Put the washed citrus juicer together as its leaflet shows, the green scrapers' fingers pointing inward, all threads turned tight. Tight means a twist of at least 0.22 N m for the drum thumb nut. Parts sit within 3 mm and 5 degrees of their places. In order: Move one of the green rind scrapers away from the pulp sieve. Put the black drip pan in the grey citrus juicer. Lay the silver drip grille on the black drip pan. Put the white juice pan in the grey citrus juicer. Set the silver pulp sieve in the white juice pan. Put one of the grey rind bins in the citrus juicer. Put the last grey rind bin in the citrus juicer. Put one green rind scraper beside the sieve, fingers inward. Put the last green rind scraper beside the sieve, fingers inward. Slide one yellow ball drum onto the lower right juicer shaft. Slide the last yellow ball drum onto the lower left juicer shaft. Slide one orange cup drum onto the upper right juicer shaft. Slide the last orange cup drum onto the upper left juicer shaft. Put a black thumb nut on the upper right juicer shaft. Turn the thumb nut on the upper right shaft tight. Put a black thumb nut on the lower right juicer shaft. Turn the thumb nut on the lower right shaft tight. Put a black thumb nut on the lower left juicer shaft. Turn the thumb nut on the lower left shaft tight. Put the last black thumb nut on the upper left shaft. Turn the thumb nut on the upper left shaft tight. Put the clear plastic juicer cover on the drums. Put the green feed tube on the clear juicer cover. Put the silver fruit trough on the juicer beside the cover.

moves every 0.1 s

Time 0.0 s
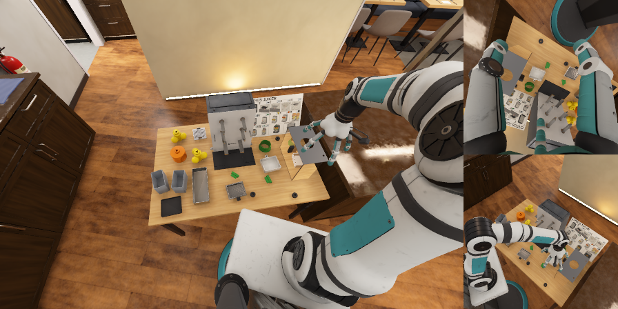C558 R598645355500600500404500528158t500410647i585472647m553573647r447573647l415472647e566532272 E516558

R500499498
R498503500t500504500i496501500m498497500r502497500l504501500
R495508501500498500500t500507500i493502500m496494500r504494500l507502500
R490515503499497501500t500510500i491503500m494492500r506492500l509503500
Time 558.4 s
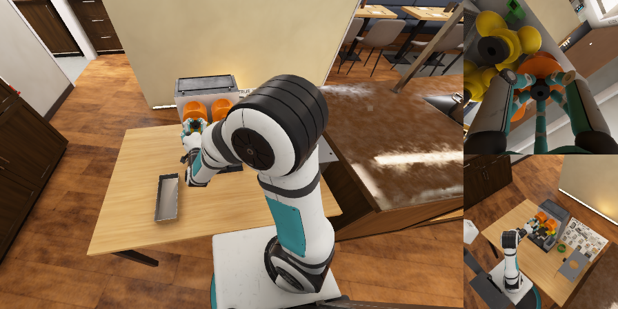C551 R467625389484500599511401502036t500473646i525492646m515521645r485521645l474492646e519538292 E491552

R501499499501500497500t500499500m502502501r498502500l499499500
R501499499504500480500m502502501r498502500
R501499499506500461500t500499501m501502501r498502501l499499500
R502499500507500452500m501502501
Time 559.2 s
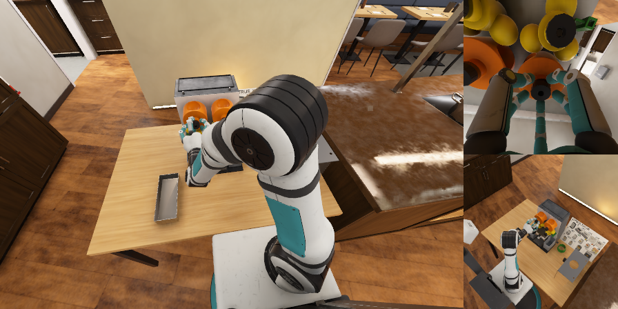C551 R467625389484500599418444487043t500470647i528491646m518524647r482524646l471491647e519538293 E491552

R501499499508500452500
R501499499508500451500
R501499500508500451500
R501499500508501451500
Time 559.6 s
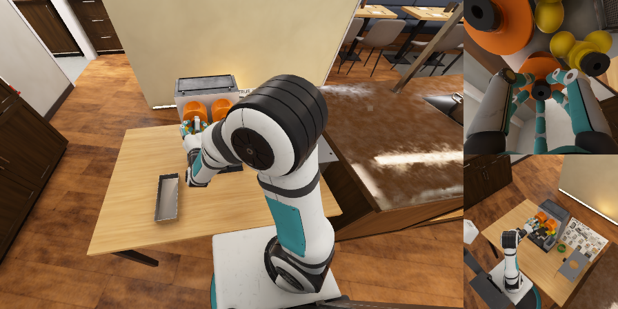C551 R467625389484500599403517484043t500470647i528491646m518524647r482524646l471491647e519538293 E491552

R501499499508501451500
R501499499507500451500
R502499499507500451500
R502499499508500452500
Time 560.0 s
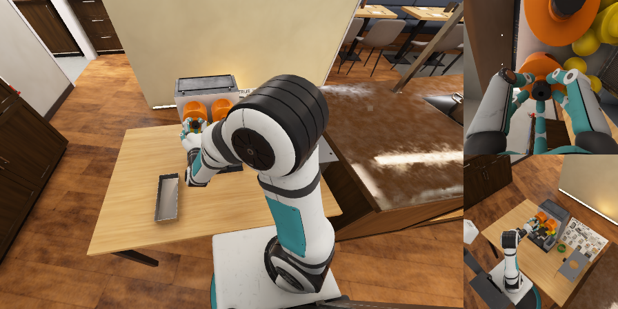C551 R467625389485501599442581491043t500470647i528491646m518524647r482524646l471491647e519538292 E491552

R501499499508500452500
R501499500508500451500
R501499500507500454500
R502499499505500472500
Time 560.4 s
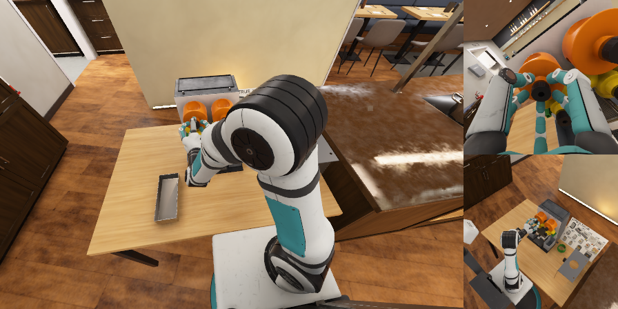C551 R467625389485500599511599501043t500470647i528491646m518524647r482524646l471491647e519538292 E491552

R501499499502500491500
hold
hold
Rt500502500i499500500m499499500r501499500l502501499
Rt500505500i496501500m497496500r503496500l506502499
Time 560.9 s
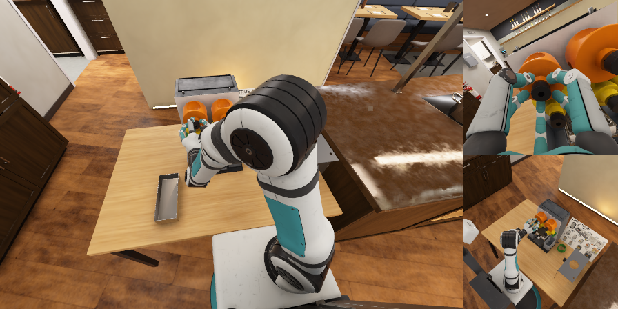C551 R467625389485500599520598503043t500471647i528491646m517524647r482524646l472491647e519539293 E491552

Rt500508500i493502501m495493500r505494500l509503500
Rt500510500i490503500m494491500r506492500l511503500
Rt500503499i496501499m497496499r503497499l504501499
Rt500510495i486504492m491488492r509488492l513504492
